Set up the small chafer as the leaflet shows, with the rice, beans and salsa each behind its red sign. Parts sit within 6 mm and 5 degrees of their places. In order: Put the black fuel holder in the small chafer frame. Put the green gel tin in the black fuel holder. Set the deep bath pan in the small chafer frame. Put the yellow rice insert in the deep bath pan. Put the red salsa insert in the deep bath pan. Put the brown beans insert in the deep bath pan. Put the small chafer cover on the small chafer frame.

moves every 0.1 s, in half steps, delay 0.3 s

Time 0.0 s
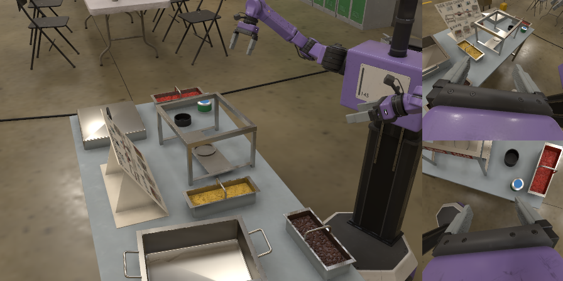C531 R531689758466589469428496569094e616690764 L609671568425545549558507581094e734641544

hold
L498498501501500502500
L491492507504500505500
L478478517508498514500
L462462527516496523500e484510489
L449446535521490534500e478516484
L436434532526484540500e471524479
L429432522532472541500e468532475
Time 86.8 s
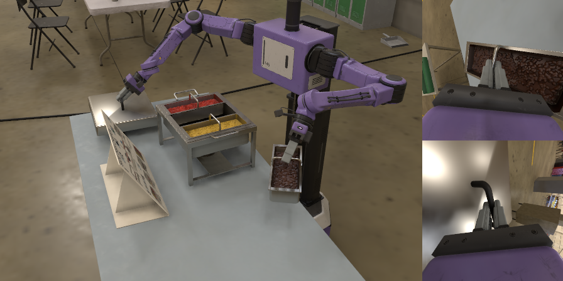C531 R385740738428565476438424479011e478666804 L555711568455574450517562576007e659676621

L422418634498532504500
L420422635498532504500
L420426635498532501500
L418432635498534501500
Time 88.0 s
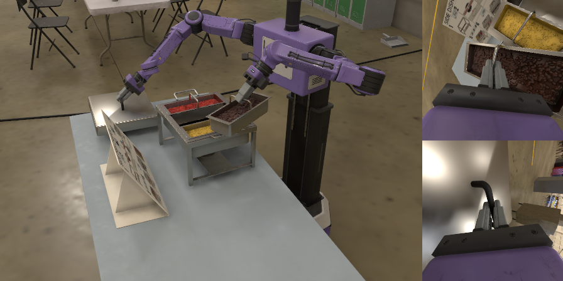C531 R385740738428565476438424479011e478666804 L519684623437574477551562560007e632662611

L403494636498542501500
L405514629498540501500
L413534619500536503500
L428556596500528503500
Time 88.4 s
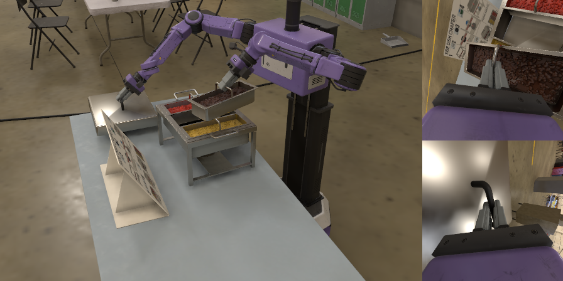C531 R385740738428565476438424479011e478666804 L504681642434574490562562549007e615657611

L450572566500520503500e436534512
L472574539
L491566517
L501548507
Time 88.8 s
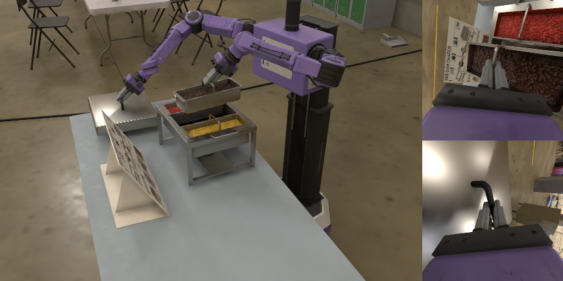C531 R385740738428565476438424480011e478666805 L489687662433574504570562535007e595657615

hold
hold
hold
hold
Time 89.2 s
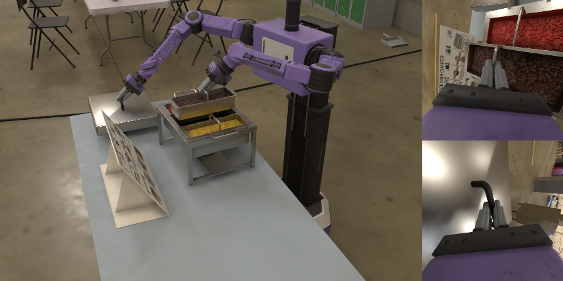C531 R385740738428565476438424479011e478666805 L486697665433574506571562532007e593662615

hold
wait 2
R505492504 L507490502
R507490502 L508490501
hold
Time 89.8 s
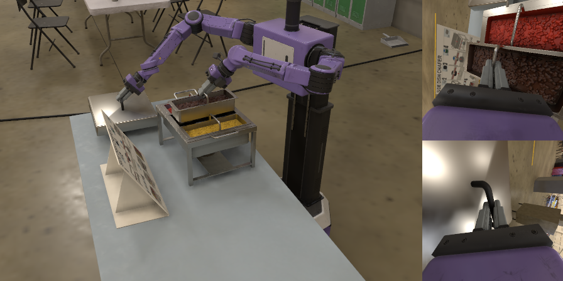C531 R385740738428565476438424480011e478666805 L486699665433574506571562532007e593662615

hold
R504492502
hold
hold
L504496502
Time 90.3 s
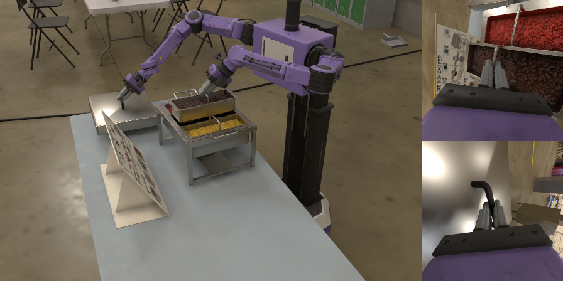C531 R385740738428565476438424479011e478666805 L486698665433574506571562532007e593662615

L503498500501500502500
L503506500
L503510500
L506514501
L506514501
